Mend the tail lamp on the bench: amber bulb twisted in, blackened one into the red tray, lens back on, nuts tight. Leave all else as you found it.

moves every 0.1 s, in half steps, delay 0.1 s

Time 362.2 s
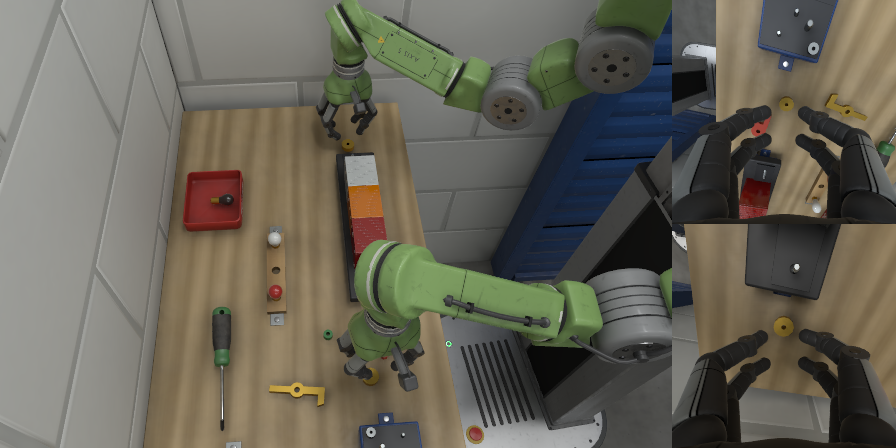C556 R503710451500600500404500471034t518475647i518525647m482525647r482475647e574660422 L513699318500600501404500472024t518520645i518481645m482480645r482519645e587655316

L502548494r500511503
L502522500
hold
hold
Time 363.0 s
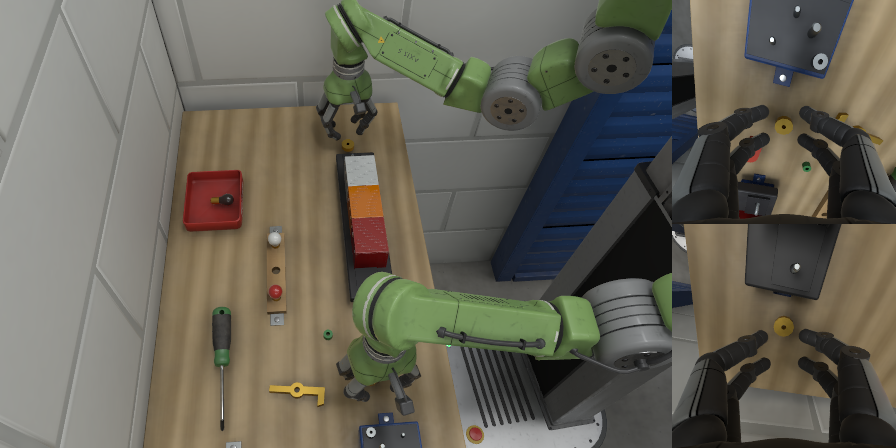C556 R503711451500600500404500471034t518475647i518525647m482525647r482475647e574661422 L513711315500600500404500472033t518524647i518475647m482475647r482525647e589660315

R502530498 L500530500
R502528500 L502530500
R502520500t500503500i500497500m500497500r500503500 L502524500t500496500i500503500m500503500r500497500
R502512500t500508500i500491500m500492500r500508500 Lt500494500i500509500m500508500r500492500
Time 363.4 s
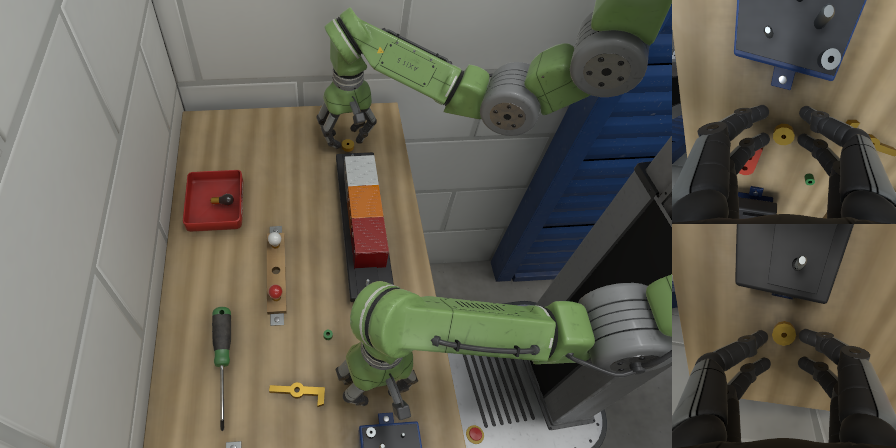C556 R503717451500600500404500471034t518475647i518525647m482525647r482475647e574663422 L513717315500600500404500472033t518524647i518475647m482475647r482525647e589662315

Rt500504500i500497500m500497500r500503500 Lt500494500i500511500m500511500r500489500
Rt500504499i500492498m500493498r500507498 Lt500494500i500506500m500505500r500495500
Rt500507497i500488495m500489496r500511496 Lm500501500r500499500
Rt500510496i500484494m500485495r500515495 Lt500496498i500504498m500506497r500494497
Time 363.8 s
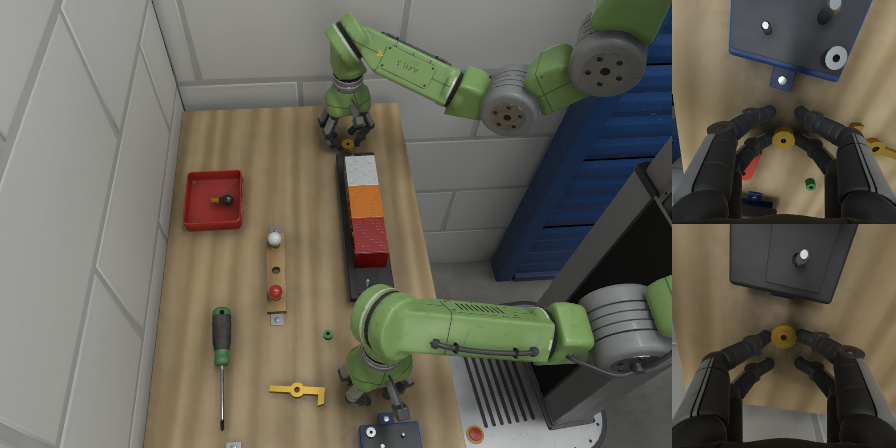C556 R503719451500600500404500471025t518480647i518520647m482520646r482481646e574664422 L513719315500600500404500472018t518518647i518484647m482481647r482519647e590663315

Rt500510496 Lt500494497i500509496m500512495r500488495
Rt500511496i500485495m500492497r500508497 Lt500491496i500514494m500517493r500483493
Rm500496499r500504499 Lt500493497
Lt500496498m500516494
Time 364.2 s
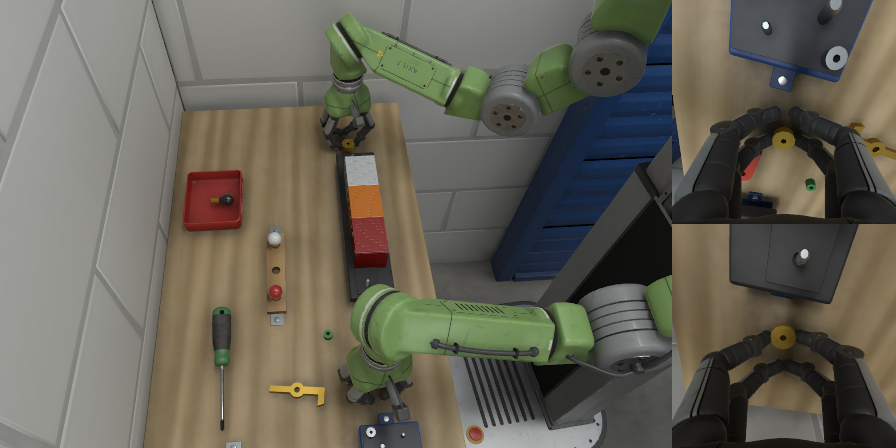C556 R503719451500600500404500471021t518481646i518518646m482507642r482493642e574664422 L513719315500600500404500472003t518511644i518492643m482481646r482519646e590663315

Li500503499r500484494
R502492498 L502488500t500506502i500493503m500506499r500494499
R502484498 L502472500i500492503m500505499r500495499
R502468498 L502442502
